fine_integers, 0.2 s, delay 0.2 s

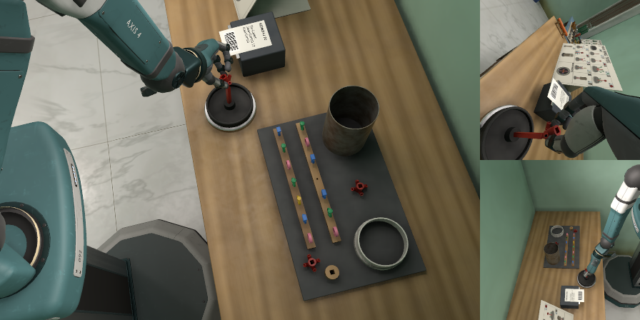R 433 328 137, 37 -14 -92, 34 94 0, 14, tips 15 29 125, 21 56 125, 4 62 111. Base. Camera 418 -187 945, 1 36 -93, 97 -22 -8
43322,32821,13654,4771,26953,-975,1437,1508,2939,12459,2082,5580,12545,447,6172,11059,0,0,0

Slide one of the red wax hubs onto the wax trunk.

43652,32810,13335,6454,27758,-1331,38,1709,3328,12357,2022,4945,12334,448,6196,11100,-5,0,6
